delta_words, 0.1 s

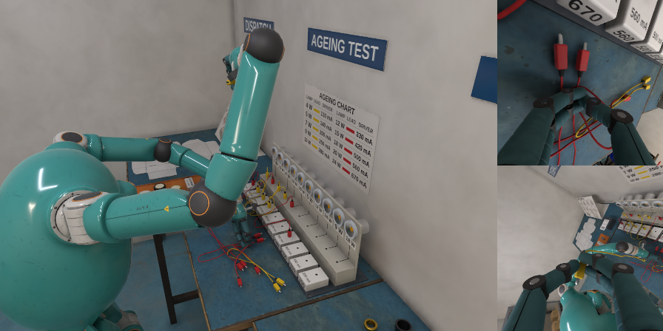R -40 192 853, -28 42 86, 54 81 -23, 2, tips 0 -9 144, 12 6 145, -12 13 147. L -37 810 983, 25 86 -45, 41 -51 -76, 0, tips 0 5 145, 12 0 145, -12 0 145. Base. Camera 824, -2 45 89, 100 3 0

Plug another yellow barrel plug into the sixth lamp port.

R right 1 up 8 tipaway 0 close 2t500502499i500501501m500495498 L down 4 near 1 tipaway 0 open 1t500490495i500505497m500505497 B500500500
